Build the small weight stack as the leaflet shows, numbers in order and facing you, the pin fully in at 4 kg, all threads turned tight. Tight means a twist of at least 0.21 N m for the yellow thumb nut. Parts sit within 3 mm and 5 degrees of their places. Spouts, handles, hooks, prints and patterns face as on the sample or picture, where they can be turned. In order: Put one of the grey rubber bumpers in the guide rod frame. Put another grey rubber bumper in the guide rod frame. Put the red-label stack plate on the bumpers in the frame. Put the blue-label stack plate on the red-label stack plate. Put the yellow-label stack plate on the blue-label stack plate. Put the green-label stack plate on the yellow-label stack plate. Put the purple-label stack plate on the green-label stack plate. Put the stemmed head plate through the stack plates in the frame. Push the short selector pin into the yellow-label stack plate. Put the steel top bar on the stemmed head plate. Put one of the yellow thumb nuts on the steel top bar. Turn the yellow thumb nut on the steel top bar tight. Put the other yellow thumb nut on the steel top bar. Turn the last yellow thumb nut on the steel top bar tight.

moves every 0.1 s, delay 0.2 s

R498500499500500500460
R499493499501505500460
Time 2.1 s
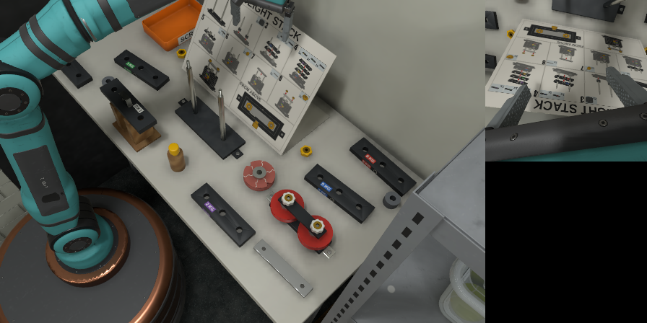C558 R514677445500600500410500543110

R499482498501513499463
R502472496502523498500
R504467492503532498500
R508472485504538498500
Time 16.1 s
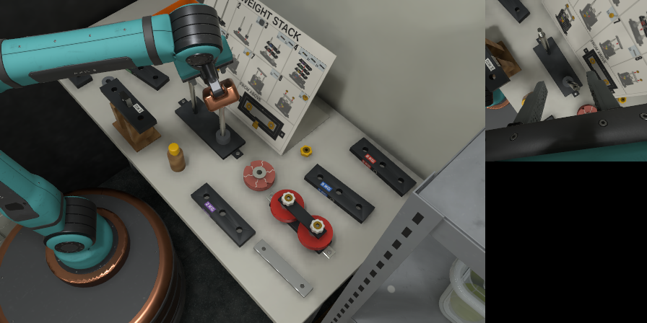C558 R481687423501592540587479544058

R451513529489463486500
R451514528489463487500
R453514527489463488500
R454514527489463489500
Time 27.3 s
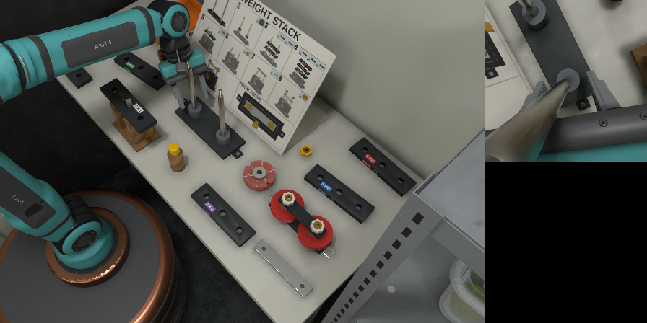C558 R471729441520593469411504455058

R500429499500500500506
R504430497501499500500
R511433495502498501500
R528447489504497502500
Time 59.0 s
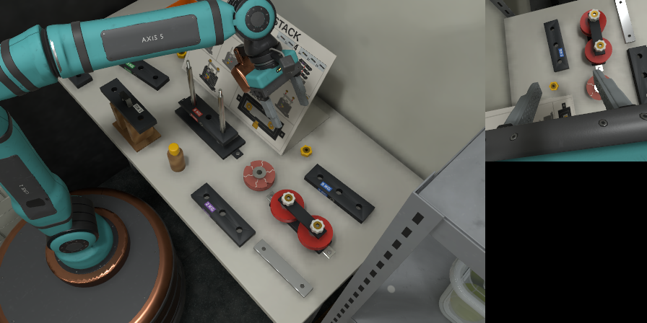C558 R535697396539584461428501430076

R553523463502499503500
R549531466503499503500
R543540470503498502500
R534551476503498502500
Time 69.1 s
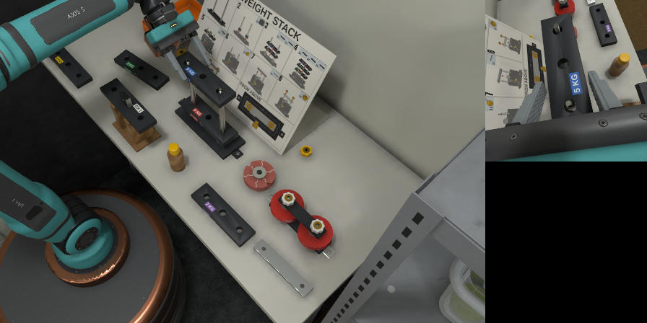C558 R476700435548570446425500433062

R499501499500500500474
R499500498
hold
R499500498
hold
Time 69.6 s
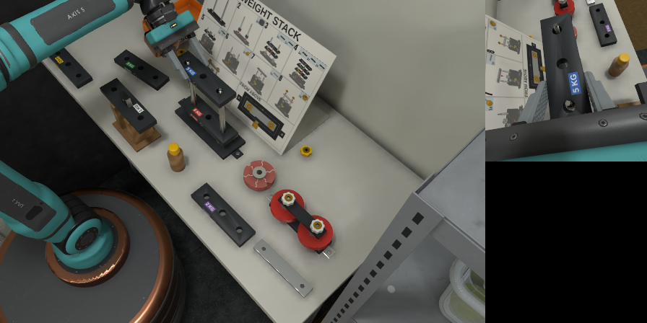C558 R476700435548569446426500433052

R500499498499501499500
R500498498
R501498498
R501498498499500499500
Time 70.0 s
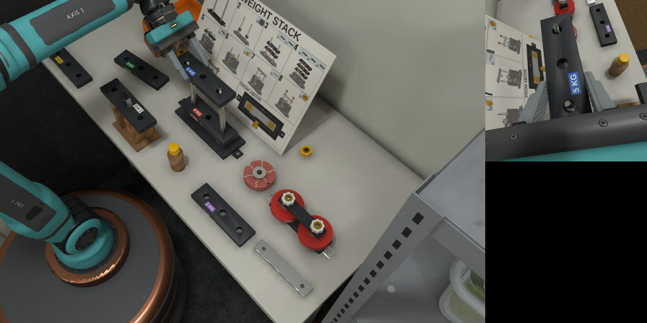C558 R476700434548569446425500434052

hold
hold
hold
R498502500
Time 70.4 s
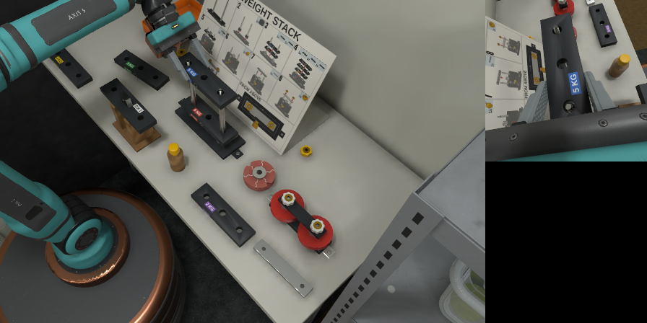C558 R476700434548570446425500434052

R498507500
R498518500
R499527500
R499539500499500498500
R499547500
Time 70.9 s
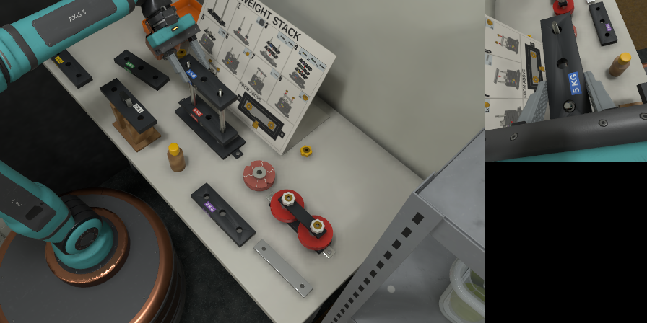C558 R476704434548569446425500433052

R499552499500500497500
R498551499500500497500
R498545499500500497500
R498536500
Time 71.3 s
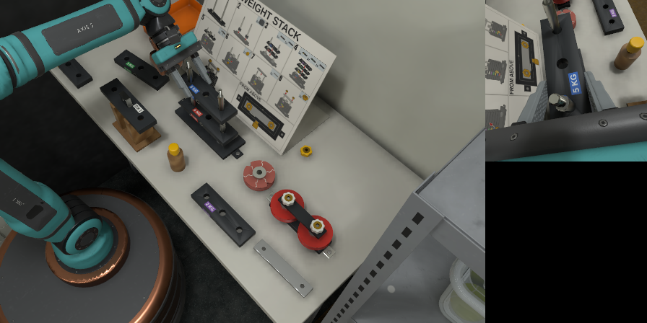C558 R476720434549569447425501434052

R499526500
R499518500
hold
hold
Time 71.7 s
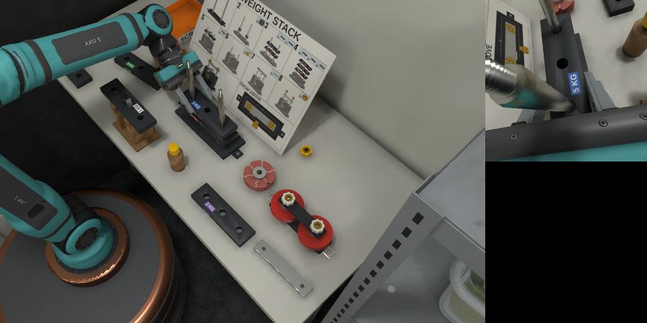C558 R476733434550569447425503434052

hold
R499499499
hold
R499499500500500498520
hold
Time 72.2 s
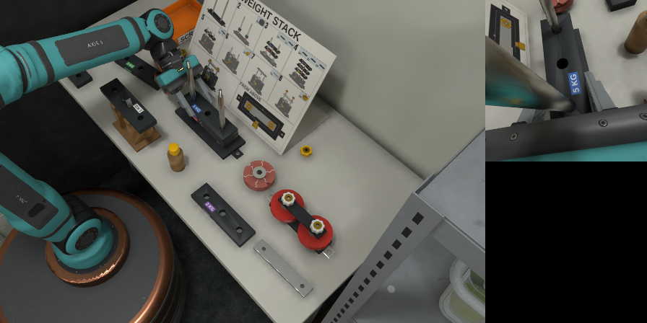C558 R476735434549569447425502434052

hold
hold
hold
hold
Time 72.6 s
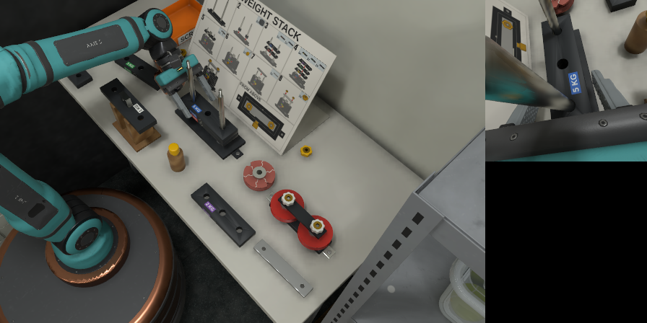C558 R476734434550568447425504434072

R495490504
R489481509500500500504
R475475517
R463478523
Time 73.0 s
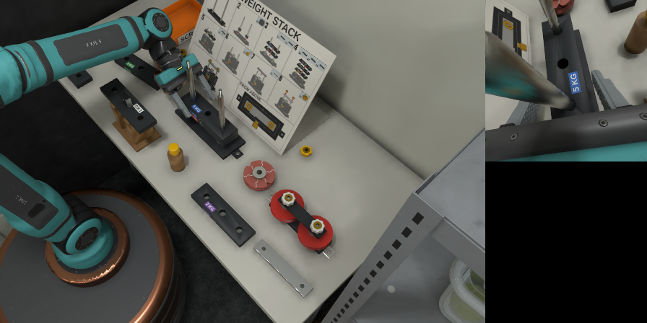C558 R475732435551568447425504434075

R450487529500500501500
R443497533501500502500
R438504535505500505500
R436507536509500508500
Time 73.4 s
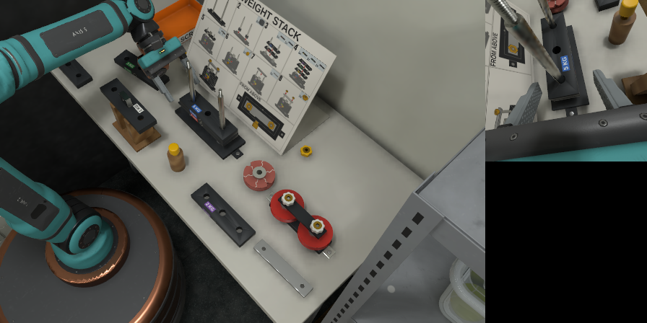C558 R460726444550569447426503433076

R434508536512500511500
R434508536512500513500
R433509536513500513500
R432509535513500513500
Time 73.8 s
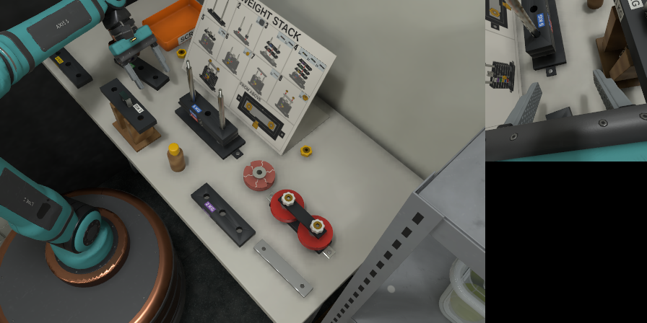C558 R439728457543578455426503433076

R431509533513500513500
R431508532513500513500
R430508531513500513500
R430508530513500513500
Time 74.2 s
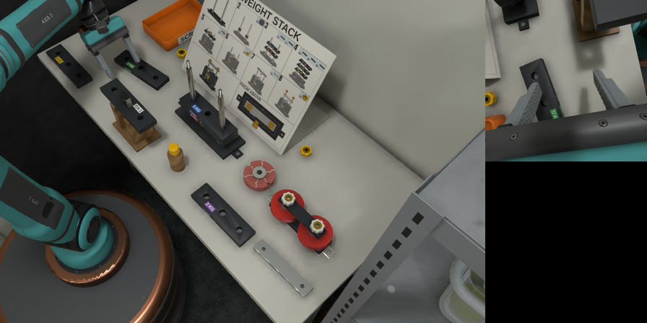C558 R416730468531589468425502433076

R429509528514500514500
R429509527514500514500
R430509525513500513500
R435509522512500512500
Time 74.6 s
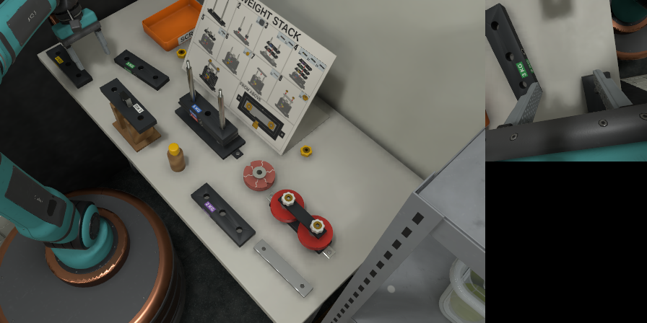C558 R393733478518597482425501433076

R450514516510500511500
R467517510509500509500
R484515505
hold
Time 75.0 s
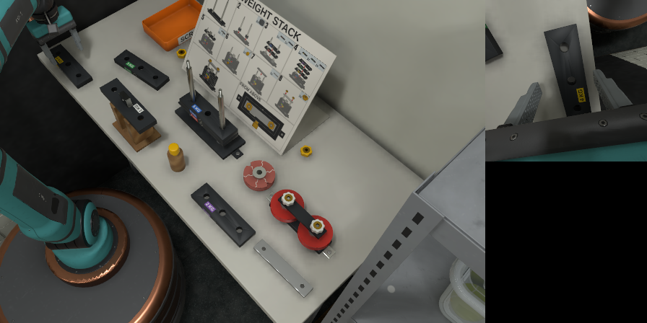C558 R374737484507600493426500433076

hold
hold
R500501499
hold
hold
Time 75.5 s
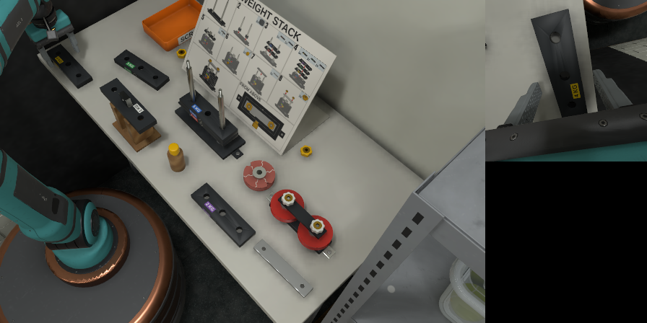C558 R373739485504600496425500433076

R500501499
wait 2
R501512499
R502522500
R502530500
R501527501
R500518499
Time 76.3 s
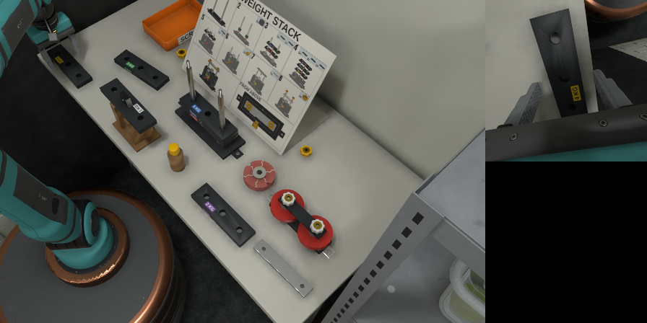C558 R373743485504600496425500433076

R500509499
hold
R500501499501501501460
hold
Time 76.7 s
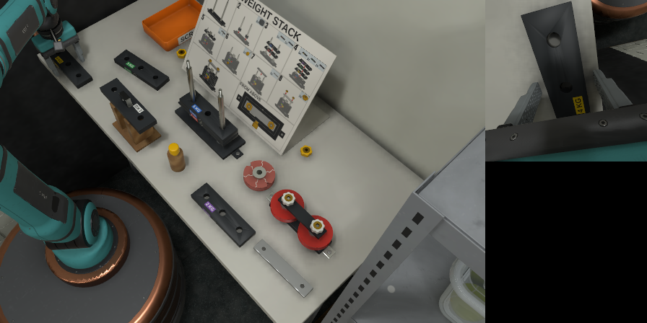C558 R373749485504600496425500433076

R500500499
R500500499500500500500
hold
hold
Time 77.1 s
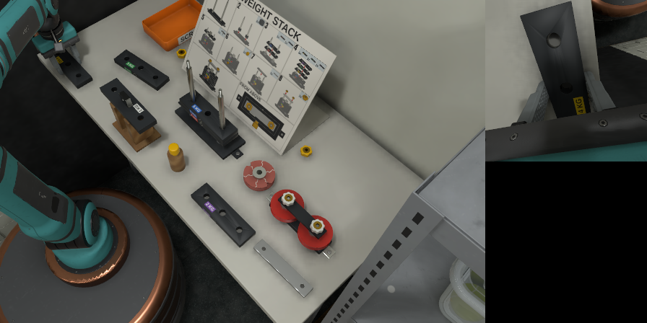C558 R374749485503600496425500434052

hold
hold
R500499499
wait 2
R500488500
R501475499
R506457496
R513443492
R527443485
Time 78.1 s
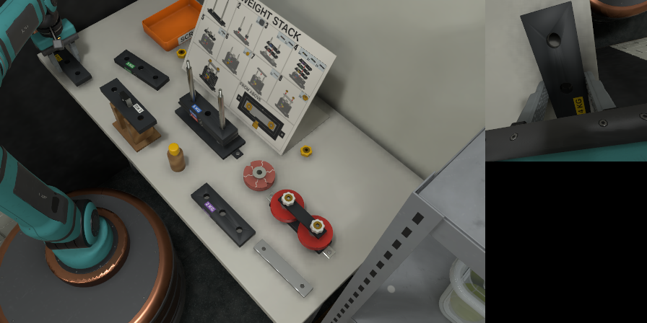C558 R374743485503600496425500434052

R539449479
R548459473
R552465471
R554467470
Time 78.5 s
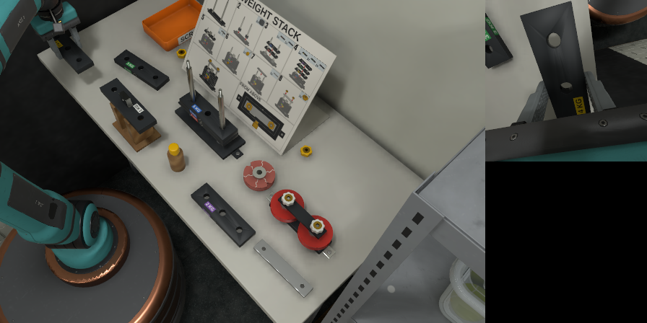C558 R385726479503600496425500434052

R555469471
R554468470
R554468470
R554468470
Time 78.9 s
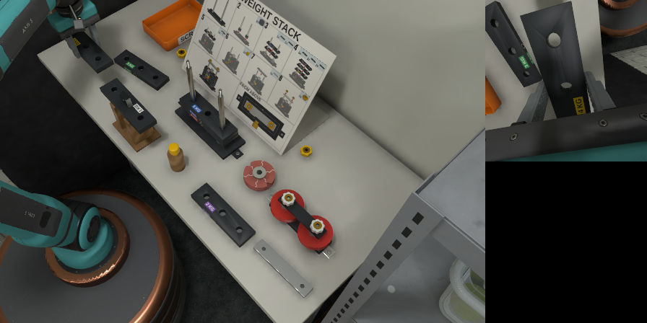C558 R403716470503600496425500434052

R555468470
R555468471
R555468470
R554468470
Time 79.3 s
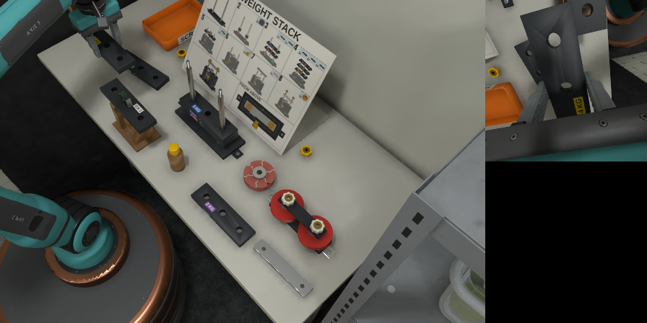C558 R421706460503600496425500434052

R554468470
R554468470
R555468470
R555468470
